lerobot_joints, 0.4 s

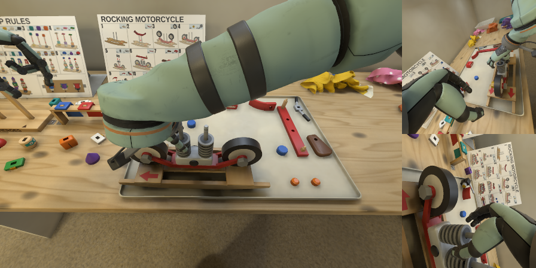R joints 139 29 -98 104 -129 95 -130, 495 51 147, 8 -38 -92, 94 33 -6, 53, tips 12 6 105, 18 72 105, 3 73 105. L joints 103 99 -62 96 164 -92 15, 499 299 285, -25 -24 -94, -71 71 0, 22, tips 13 -15 104, 12 -63 105, 6 -36 62. Torso joints 115. Base. Head 0 31. Camera 245 2 450, 66 0 -75, 0 -100 0
{"right_j1.pos": 138.8, "right_j2.pos": 28.5, "right_j3.pos": -97.8, "right_j4.pos": 104.3, "right_j5.pos": -129.4, "right_j6.pos": 95.4, "right_j7.pos": -130.0, "right_grip.pos": 66, "right_thumb_x.pos": 12.4, "right_thumb_y.pos": 6.3, "right_thumb_z.pos": 104.8, "right_index_x.pos": 18.3, "right_index_y.pos": 72.1, "right_index_z.pos": 105.4, "right_middle_x.pos": 3.0, "right_middle_y.pos": 72.7, "right_middle_z.pos": 105.1, "left_j1.pos": 103.1, "left_j2.pos": 99.2, "left_j3.pos": -62.3, "left_j4.pos": 95.8, "left_j5.pos": 163.9, "left_j6.pos": -91.8, "left_j7.pos": 15.2, "left_grip.pos": 28, "left_thumb_x.pos": 12.7, "left_thumb_y.pos": -15.0, "left_thumb_z.pos": 104.3, "left_index_x.pos": 12.5, "left_index_y.pos": -63.3, "left_index_z.pos": 105.4, "left_middle_x.pos": 5.6, "left_middle_y.pos": -36.5, "left_middle_z.pos": 62.2, "t1.pos": 114.8, "forward.pos": 0.0, "left.pos": 0.0, "turn_left.pos": 0.0, "pan.pos": 0.2, "tilt.pos": 30.9}

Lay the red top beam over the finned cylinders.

{"right_j1.pos": 144.5, "right_j2.pos": 32.8, "right_j3.pos": -96.0, "right_j4.pos": 101.7, "right_j5.pos": -123.3, "right_j6.pos": 98.3, "right_j7.pos": -136.3, "right_grip.pos": 66, "right_thumb_x.pos": 12.4, "right_thumb_y.pos": 6.4, "right_thumb_z.pos": 104.8, "right_index_x.pos": 18.2, "right_index_y.pos": 72.3, "right_index_z.pos": 105.4, "right_middle_x.pos": 3.0, "right_middle_y.pos": 72.7, "right_middle_z.pos": 105.0, "left_j1.pos": 103.1, "left_j2.pos": 99.1, "left_j3.pos": -62.3, "left_j4.pos": 95.8, "left_j5.pos": 163.8, "left_j6.pos": -91.8, "left_j7.pos": 15.2, "left_grip.pos": 28, "left_thumb_x.pos": 12.7, "left_thumb_y.pos": -14.9, "left_thumb_z.pos": 104.3, "left_index_x.pos": 12.8, "left_index_y.pos": -64.0, "left_index_z.pos": 105.4, "left_middle_x.pos": 5.6, "left_middle_y.pos": -36.5, "left_middle_z.pos": 62.3, "t1.pos": 114.8, "forward.pos": 0.0, "left.pos": -0.1, "turn_left.pos": 0.0, "pan.pos": 0.2, "tilt.pos": 30.9}
